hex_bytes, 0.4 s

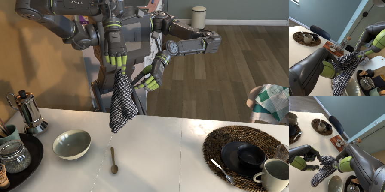R -95 414 751, 0 100 -1, 19 -1 -98, 0, tips 16 38 125, 16 55 126, 6 45 63, -10 43 56, -22 42 51. L -54 490 770, -86 42 -30, -33 0 94, 6, tips 15 -31 124, 16 -62 125, 6 -44 75, -10 -40 66, -21 -39 60. Camera 814, -2 58 82, 100 4 0

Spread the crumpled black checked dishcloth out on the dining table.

800800800800800800FFF8008008008008008008008008008008008008008008007FC7F28A6800800800EE5800800800800800800800800800800800800800800800
